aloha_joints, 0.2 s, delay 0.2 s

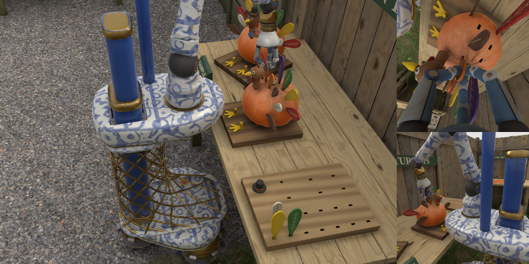R joints -59 12 -47 120 -8 55 18, 407 33 266, 0 -27 -96, 100 -2 1, 2, tips 0 -12 146, 6 4 144, -6 4 144. Torso joints 516. Base. Camera -174 -1303 1230, 16 72 -68, 98 -21 0
[-1.025, 0.209, -0.820, 2.101, -0.136, 0.956, 0.318, 0.01, 0.000, -0.012, 0.146, 0.006, 0.004, 0.144, -0.006, 0.004, 0.144, 0.516, 0.000, 0.000, 0.000]

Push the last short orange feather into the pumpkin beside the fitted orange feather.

[-1.020, 0.216, -0.818, 2.109, -0.132, 0.941, 0.314, 0.00, 0.000, -0.004, 0.142, 0.004, -0.001, 0.142, -0.004, -0.001, 0.142, 0.516, 0.000, 0.000, 0.000]
